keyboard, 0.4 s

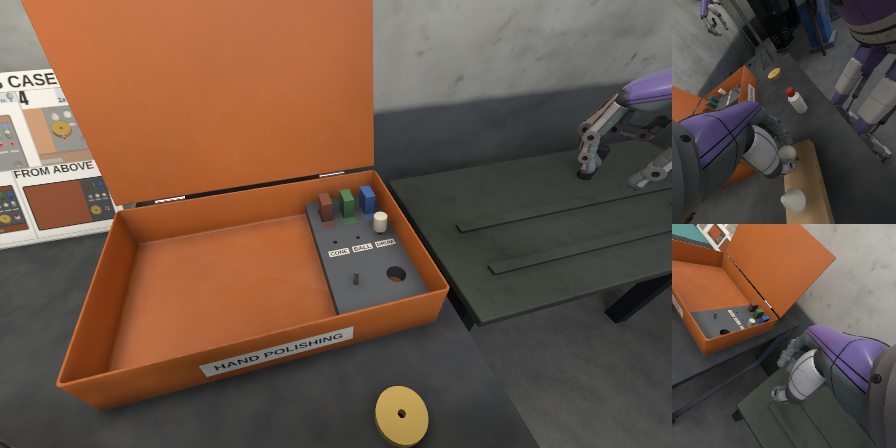R 329 208 309, 0 100 0, -65 0 76, 31, tips 15 24 125, 23 70 126, 6 69 125, -10 40 66. L -301 381 20, -1 100 0, -94 -1 -35, 19, tips 15 -28 124, 24 -62 125, 6 -62 125, -10 -41 60. Base. Head -12 44. Camera 451, 0 69 72, 100 0 0

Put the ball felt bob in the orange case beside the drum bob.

R> x1 L> r4 x15 thumb 0 -1 0 ring 0 -1 -2
